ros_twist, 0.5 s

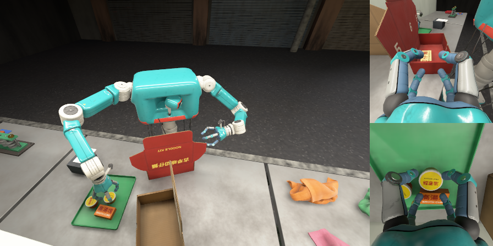R 533 -374 838, 2 1 -100, 91 42 2, 63, tips 0 -41 123, 35 0 122, 0 35 122, -35 0 122. L 365 170 951, 1 -98 -22, -71 -16 68, 44, tips 0 28 123, 29 0 123, 0 -29 123, -29 0 123. Base. Camera 1025 -80 1619, -77 16 -62, 21 98 -1

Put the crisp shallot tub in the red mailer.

right_twist: {linear: {x: -0.002, y: 0.002, z: -0.051}, angular: {x: 0.00, y: 0.00, z: 0.00}}
right_gripper: {position: 0.067}
right_thumb: {thumb_x: 0.000, thumb_y: -0.002, thumb_z: 0.001}
right_index: {index_x: 0.011, index_y: 0.000, index_z: 0.002}
right_middle: {middle_x: 0.000, middle_y: 0.012, middle_z: 0.002}
right_ring: {ring_x: -0.010, ring_y: 0.000, ring_z: 0.002}
left_twist: {linear: {x: 0.000, y: 0.000, z: 0.000}, angular: {x: 0.00, y: 0.00, z: 0.00}}
left_gripper: {position: 0.043}
left_thumb: {thumb_x: 0.000, thumb_y: 0.000, thumb_z: 0.000}
left_index: {index_x: 0.000, index_y: 0.000, index_z: 0.000}
left_middle: {middle_x: 0.000, middle_y: 0.000, middle_z: 0.000}
left_ring: {ring_x: 0.000, ring_y: 0.000, ring_z: 0.000}
cmd_vel: {linear: {x: 0.000, y: 0.000}, angular: {z: 0.000}}
